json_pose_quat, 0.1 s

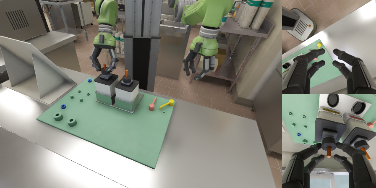R 451 -175 1023, 49 -6 -87, 12 99 0, 35, tips 18 -25 147, 18 26 147, -18 20 145, -18 -21 146. L 512 214 1052, 0 0 -100, 79 61 0, 21, tips 18 18 147, 18 -18 146, -18 -18 147, -18 18 147. Base. Camera 1013 -21 1353, -77 2 -64, 0 100 4
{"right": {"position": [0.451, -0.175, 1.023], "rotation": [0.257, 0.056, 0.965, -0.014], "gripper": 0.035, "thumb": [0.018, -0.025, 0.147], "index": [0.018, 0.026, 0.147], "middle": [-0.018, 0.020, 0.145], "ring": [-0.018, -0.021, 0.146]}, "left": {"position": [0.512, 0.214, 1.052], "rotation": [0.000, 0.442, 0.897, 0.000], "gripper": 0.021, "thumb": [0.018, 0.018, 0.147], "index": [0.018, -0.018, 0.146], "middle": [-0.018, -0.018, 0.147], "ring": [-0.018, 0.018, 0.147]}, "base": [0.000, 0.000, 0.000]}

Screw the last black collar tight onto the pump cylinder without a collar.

{"right": {"position": [0.451, -0.174, 1.018], "gripper": 0.019, "thumb": [0.018, -0.017, 0.145], "index": [0.018, 0.015, 0.144], "middle": [-0.018, 0.015, 0.145], "ring": [-0.018, -0.016, 0.144]}}
